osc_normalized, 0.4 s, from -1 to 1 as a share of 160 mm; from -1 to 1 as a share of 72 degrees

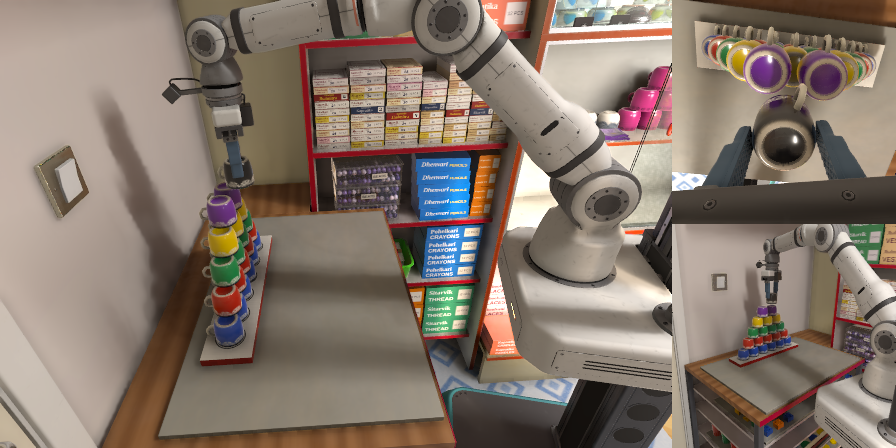R 716 51 1143, -1 0 -100, 45 -90 0, 55. Base. Camera 366 706 1441, 20 -83 -53, -98 -21 -4

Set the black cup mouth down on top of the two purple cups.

[0.207, 0.018, 0.011, 0.000, 0.004, 0.162, 0.20, 0.000, 0.000, 0.000]
